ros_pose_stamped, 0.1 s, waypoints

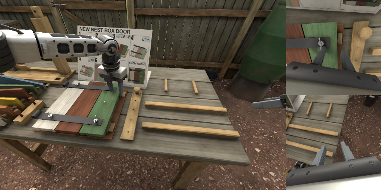R 459 -295 161, 53 32 -79, 50 -86 -1, 44. L 532 234 63, 1 0 -100, -18 -98 -1, 44. Base. Head 12 42. Camera 121 17 435, 73 16 -67, 21 -98 0
right_pose: {position: {x: 0.4593, y: -0.2949, z: 0.1608}, orientation: {x: -0.913, y: -0.245, z: -0.316, w: 0.088}}
right_gripper: {position: 0.0444}
left_pose: {position: {x: 0.5319, y: 0.2337, z: 0.0633}, orientation: {x: -0.996, y: 0.091, z: -0.007, w: 0.002}}
left_gripper: {position: 0.0441}
base: {forward: 0.0000, left: 0.0000, turn_left: 0.000}
head: {pan: 0.211, tilt: 0.734}

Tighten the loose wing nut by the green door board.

right_pose: {position: {x: 0.4590, y: -0.2955, z: 0.1610}, orientation: {x: -0.911, y: -0.250, z: -0.315, w: 0.089}}
left_pose: {position: {x: 0.5372, y: 0.2577, z: 0.0622}, orientation: {x: -0.996, y: 0.087, z: -0.005, w: 0.002}}
left_gripper: {position: 0.0443}
base: {forward: 0.0002, left: 0.0001, turn_left: 0.001}
head: {pan: 0.204, tilt: 0.723}
